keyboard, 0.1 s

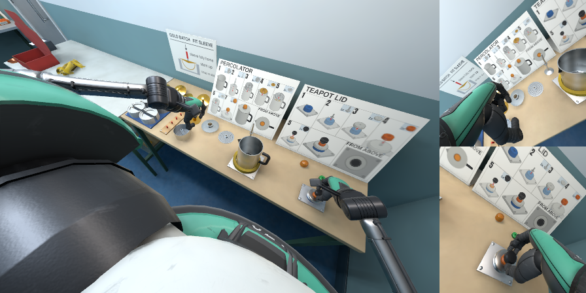R 383 570 177, -2 100 1, 57 0 82, 23, tips 14 27 124, 24 66 125, 6 65 125, -10 41 57, -21 40 52. L -93 420 409, 0 100 1, -52 1 -86, 20, tips 16 -22 107, 17 -71 107, 6 -44 74, -10 -40 66, -22 -39 60. Base. Head 31 54. Camera 1433, -1 82 57, 100 1 0

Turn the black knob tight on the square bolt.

R> e12 x14 ring 0 2 -1
